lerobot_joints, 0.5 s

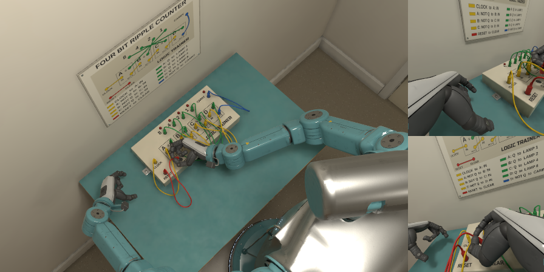R joints 50 9 -78 81 -15 -39 136, 542 130 107, 25 82 -51, 96 -26 6, 0, tips 18 39 106, 19 53 108, 6 44 64. L joints 55 40 -51 47 110 -53 -25, 589 292 61, -15 -56 -82, -97 26 0, 49, tips 16 -3 124, 15 -91 125, 6 -44 74. Torso joints 340. Base. Camera 151 345 1387, 27 -26 -93, -69 -73 0
{"right_j1.pos": 49.9, "right_j2.pos": 9.1, "right_j3.pos": -77.7, "right_j4.pos": 81.3, "right_j5.pos": -15.2, "right_j6.pos": -39.2, "right_j7.pos": 135.9, "right_grip.pos": 0, "right_thumb_x.pos": 17.6, "right_thumb_y.pos": 39.1, "right_thumb_z.pos": 105.6, "right_index_x.pos": 19.1, "right_index_y.pos": 53.5, "right_index_z.pos": 107.9, "right_middle_x.pos": 6.3, "right_middle_y.pos": 44.4, "right_middle_z.pos": 63.5, "left_j1.pos": 54.7, "left_j2.pos": 39.9, "left_j3.pos": -51.4, "left_j4.pos": 47.3, "left_j5.pos": 110.4, "left_j6.pos": -52.5, "left_j7.pos": -25.4, "left_grip.pos": 51, "left_thumb_x.pos": 16.3, "left_thumb_y.pos": -2.9, "left_thumb_z.pos": 124.4, "left_index_x.pos": 15.1, "left_index_y.pos": -90.5, "left_index_z.pos": 125.4, "left_middle_x.pos": 6.2, "left_middle_y.pos": -43.6, "left_middle_z.pos": 74.1, "t1.pos": 340.0, "forward.pos": 0.0, "left.pos": 0.0, "turn_left.pos": 0.0}

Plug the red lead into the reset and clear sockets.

{"right_j1.pos": 50.0, "right_j2.pos": 9.1, "right_j3.pos": -77.7, "right_j4.pos": 81.3, "right_j5.pos": -15.2, "right_j6.pos": -39.2, "right_j7.pos": 135.9, "right_grip.pos": 0, "right_thumb_x.pos": 18.7, "right_thumb_y.pos": 45.0, "right_thumb_z.pos": 102.6, "right_index_x.pos": 20.0, "right_index_y.pos": 48.2, "right_index_z.pos": 104.6, "right_middle_x.pos": 6.3, "right_middle_y.pos": 44.4, "right_middle_z.pos": 63.9, "left_j1.pos": 54.7, "left_j2.pos": 39.9, "left_j3.pos": -51.5, "left_j4.pos": 47.4, "left_j5.pos": 110.3, "left_j6.pos": -52.5, "left_j7.pos": -25.3, "left_grip.pos": 51, "left_thumb_x.pos": 14.7, "left_thumb_y.pos": -2.6, "left_thumb_z.pos": 124.2, "left_index_x.pos": 15.1, "left_index_y.pos": -90.4, "left_index_z.pos": 125.9, "left_middle_x.pos": 6.1, "left_middle_y.pos": -43.6, "left_middle_z.pos": 74.0, "t1.pos": 340.0, "forward.pos": -0.1, "left.pos": 0.0, "turn_left.pos": 0.0}
